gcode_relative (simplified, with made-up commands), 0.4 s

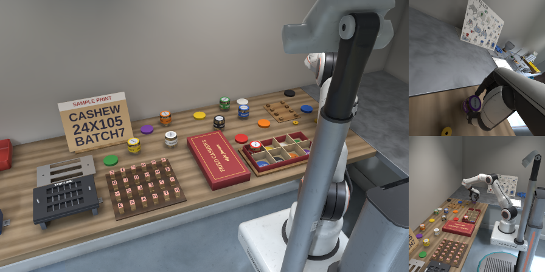R 517 -448 59, 0 0 -100, -71 -71 0, 30, tips 22 31 176, 22 102 178, 9 62 105, -14 57 94, -30 55 84. Camera -435 537 914, 74 -29 -61, -35 -93 1

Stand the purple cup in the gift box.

G91 G1 X-0.4 Y0.6 Z3.3 A0.0 B0.0 C0.0 S12.8
M100 (thumb) 0.5 6.6 -1.2
M100 (index) 0.5 -8.0 -1.7
M100 (middle) 0.0 -0.5 -4.2
M100 (ring) 0.1 0.5 -3.6
M100 (little) 0.9 0.8 -3.0
